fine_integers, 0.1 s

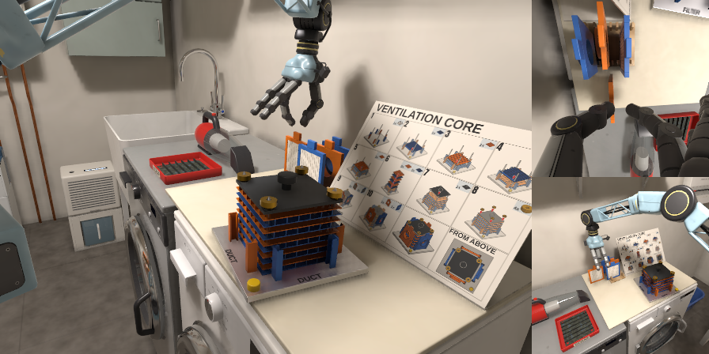R 912 57 203, -7 3 -100, -91 40 8, 18, tips 0 -22 176, 30 125 157, 0 19 178, -30 125 157. Base. Camera 91 -519 402, 71 60 -36, 65 -76 3
91158,5677,20299,16946,-25934,-1054,1754,0,-2158,17590,3034,12461,15675,0,1927,17767,-3034,12454,15682,0,0,0

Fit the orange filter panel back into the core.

93105,6440,19447,17508,-25606,-921,1828,0,-2202,17604,3034,12443,15675,0,1964,17779,-3034,12442,15676,2,0,-3
